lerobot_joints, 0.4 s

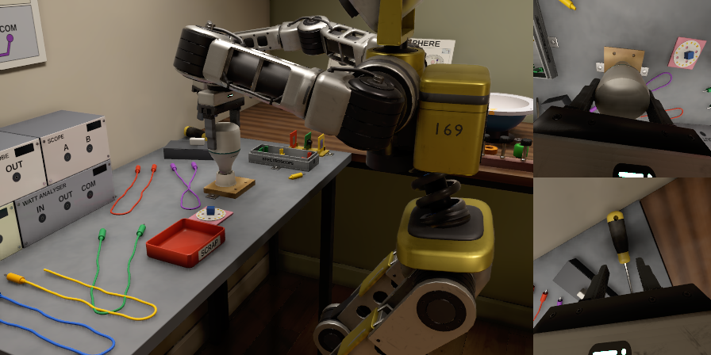R joints 101 39 -119 45 -73 69 25, 622 -415 89, 22 -7 -97, -35 -94 -1, 48. L joints 105 -5 -101 73 -72 83 -120, 429 -95 122, 0 0 -100, 25 97 0, 75. Torso joints 338. Base. Camera -73 1011 496, 31 -88 -36, -94 -33 -1
{"right_j1.pos": 101.3, "right_j2.pos": 38.8, "right_j3.pos": -118.9, "right_j4.pos": 45.4, "right_j5.pos": -73.4, "right_j6.pos": 68.7, "right_j7.pos": 24.8, "right_grip.pos": 44, "left_j1.pos": 104.5, "left_j2.pos": -4.8, "left_j3.pos": -101.3, "left_j4.pos": 72.7, "left_j5.pos": -72.1, "left_j6.pos": 82.6, "left_j7.pos": -119.8, "left_grip.pos": 68, "t1.pos": 337.6, "forward.pos": 0.0, "left.pos": 0.0, "turn_left.pos": 0.0}

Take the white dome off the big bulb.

{"right_j1.pos": 101.5, "right_j2.pos": 39.0, "right_j3.pos": -118.9, "right_j4.pos": 46.0, "right_j5.pos": -73.5, "right_j6.pos": 68.6, "right_j7.pos": 25.1, "right_grip.pos": 44, "left_j1.pos": 105.4, "left_j2.pos": -4.6, "left_j3.pos": -100.6, "left_j4.pos": 72.8, "left_j5.pos": -71.6, "left_j6.pos": 83.4, "left_j7.pos": -119.8, "left_grip.pos": 59, "t1.pos": 337.7, "forward.pos": -0.1, "left.pos": 0.0, "turn_left.pos": 0.0}
